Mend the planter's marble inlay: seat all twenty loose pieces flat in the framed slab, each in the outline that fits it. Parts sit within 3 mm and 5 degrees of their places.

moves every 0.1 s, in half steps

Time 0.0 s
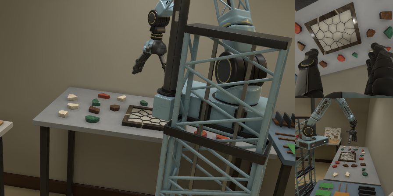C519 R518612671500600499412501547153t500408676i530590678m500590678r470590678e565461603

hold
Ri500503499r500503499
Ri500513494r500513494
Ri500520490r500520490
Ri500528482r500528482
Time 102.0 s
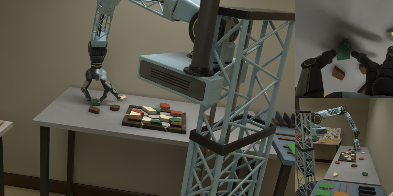C519 R444663696503600501597497525045t500465676i530625657m500533678r470625657e470504628

R501514501t500508500m500492500
Rt500511500m500490500
Rt500512500m500489500
Rt500500499i500499501m500496498r500499501
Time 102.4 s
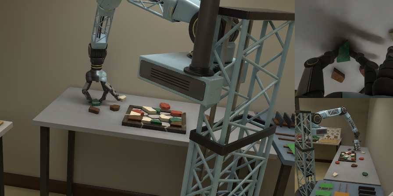C519 R444665697503600501597497525033t500471676i530625657m500527679r470625657e470505629

Rt500502498i500494505m500491496r500495504
Rt500505497i500493506m500487495r500493506
R500492500i500493506m500489496r500493506
R500480500t500508498i500492506m500489497r500492506
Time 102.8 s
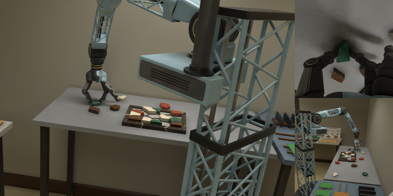C519 R445664697503600501597497525033t500470676i530619662m500526678r470619662e470505629

R500468500i500492506r500492506
R500458500i500492506m500489497r500492506
R504456499500494500500i500492505r500492505
R513456496500484500500i500492505r500492505
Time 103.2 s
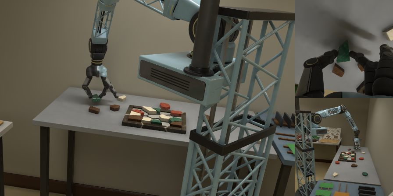C519 R445657696503600501597497526033t500470676i530610669m500526678r470610669e471498627

R531466489500462497500i500492505r500493504
R550478485500436497500i500492504r500493504
R565490478499416499500
R574496478499408499500r500495502
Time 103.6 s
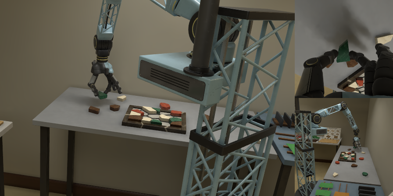C519 R454652693503600502578496563033t500470676i530599674m500526678r470601674e479488630

R576498475499404499500i500496502r500496502
R578498473499400499500
R578498473499400499500i500496502r500496502
R579498475499400499500
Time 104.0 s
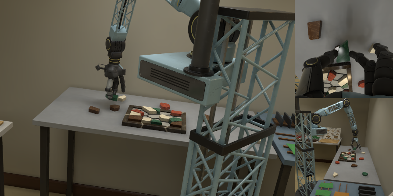C519 R470652688501600504517496598033t500470676i530596676m500526678r470597676e495479638

R578502473499400499500
R579502475499400499500
R579504475497400500500
R579506475497400500500
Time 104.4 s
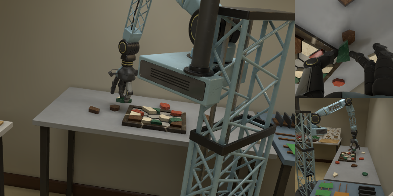C519 R486652683499600503446496584033t500470676i530595677m500526678r470595677e512475646

R575508476499404499500
R568508478499412499500
R550506482499436499500
R530504490500464500500
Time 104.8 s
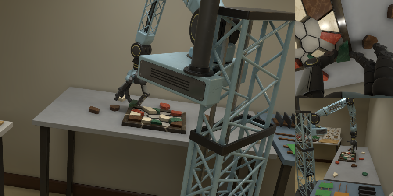C519 R499654678498600502409497541033t500470676i530595677m500526678r470595677e527474652

R513502496500484500500
hold
hold
hold
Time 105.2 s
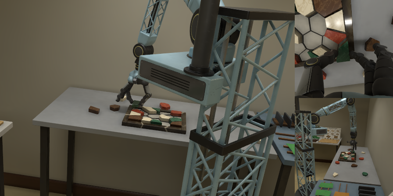C519 R502654678497600501405497531033t500470676i530595677m500526678r470595677e529474652

R500506500497500497500e511508509
R500512500494498497500e517516514
R501516501e510518513
R501518499e500516508
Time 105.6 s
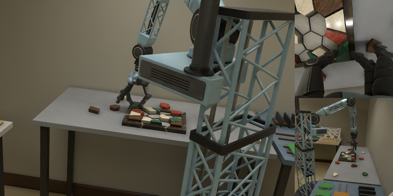C519 R502656678499600499405499530033t500470676i530595677m500526678r470595677e531477655

R500518497
R500516500t500506499m500492498
R500508503t500502499m500497499
R500504500t500499500m500501500
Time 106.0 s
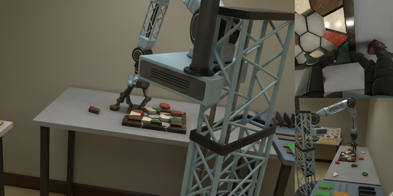C519 R502660678498600499405499530033t500470676i530595677m500526678r470595677e530480656

hold
R500502500t500499500
R500502500t500498500m500501500
Rt500497500m500503500
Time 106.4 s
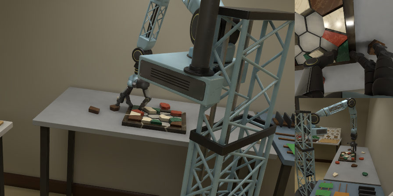C519 R502660678498600499405499530035t500469676i530595677m500527678r470595677e529480656

hold
Rt500499500i500510495m500503500r500510495
Ri500517491r500517491
R500494500i500519489r500522486
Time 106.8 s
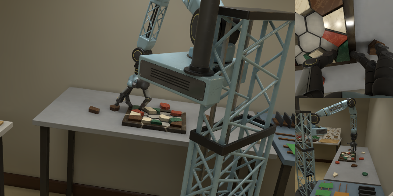C519 R502660678498600499405499530040t500467676i530599675m500530678r470599674e529480656

R500488500i500516489r500519487
R500482500i500513490
R501478501i500510492r500508493
R497476508i500507494r500504496
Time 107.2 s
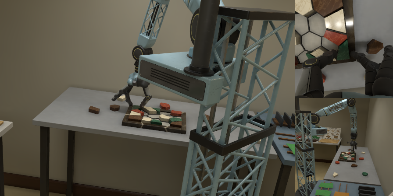C519 R502657678498600499405499530041t500467676i530621660m500531678r470622660e531477655

R490476521500502500500
R476482549501508501500i500502498r500502498
R464490578501512501500
R457500599501514501500
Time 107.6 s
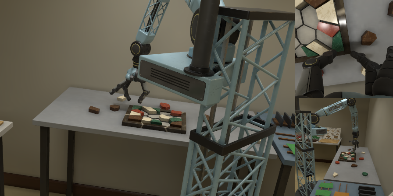C519 R497653687498600500406498535041t500467676i530624657m500531678r470624657e534478656

R451508607501514501500
R450512612503516500500
R451518610503516500500
R454520604503516503500
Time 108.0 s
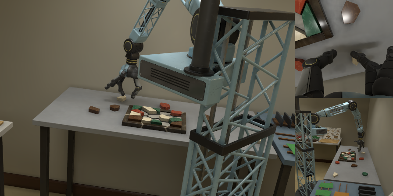C519 R487656710498600500411498545041t500467676i530624657m500531678r470624657e533491661

R460520590503514503500
R471514562504508501500
R483510534503504500500
R493506513
